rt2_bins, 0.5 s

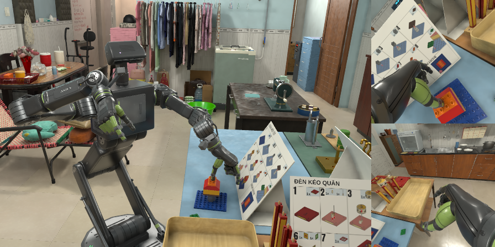R 525 -296 352, 50 41 -76, 64 -77 0, 54, tips 15 0 124, 14 94 125, 7 43 74, -10 40 66, -21 39 60. L 659 61 108, -1 -2 -100, -83 -56 2, 56, tips 14 2 124, 15 -94 125, 6 -43 74, -10 -40 66, -22 -39 59. Base. Camera 1383 -833 739, -69 64 -33, 67 74 3

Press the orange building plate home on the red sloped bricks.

0 128 128 128 128 128 128 113 128 128 128 128 128 128 128 128 128 128 128 128 128 128 128 128 129 125 128 128 128 145 129 125 128 128 128 128 128 128 128 128 128 128 128 128 128 128 128 128
